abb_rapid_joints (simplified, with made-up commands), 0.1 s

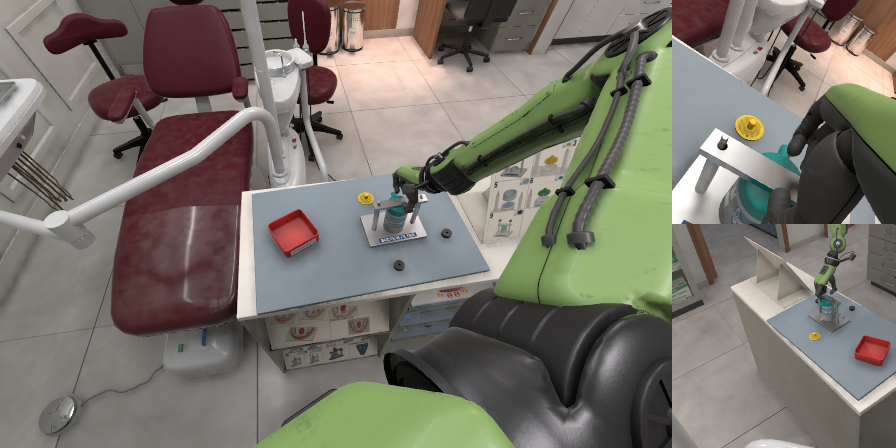R joints -56 114 105 -22 132, 455 -438 137, 3 9 -100, 95 -31 0, 20, tips 17 22 106, 17 71 108, 6 44 74, -10 40 66. Torso joints 776. Base. Camera 113 -38 722, 50 -30 -81, -52 -86 0
MoveAbsJ [-55.8,114.2,105.2,-22.2,132.0], v10, fine, tool0;
g_MoveTo 20.1;
Set_thumb [16.6,22.3,106.2];
Set_index [16.7,71.1,108.0];
Set_middle [6.1,43.7,74.1];
Set_ring [-10.0,40.0,65.9];
Set_torso [776.4];
Set_base [0.0,0.0,0.0];

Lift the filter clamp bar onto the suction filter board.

MoveAbsJ [-56.4,114.7,105.0,-22.8,133.4], v30, fine, tool0;
g_MoveTo 20.4;
Set_thumb [16.4,21.9,106.7];
Set_index [16.3,71.2,108.0];
Set_middle [6.1,43.8,74.2];
Set_ring [-10.0,40.0,66.0];
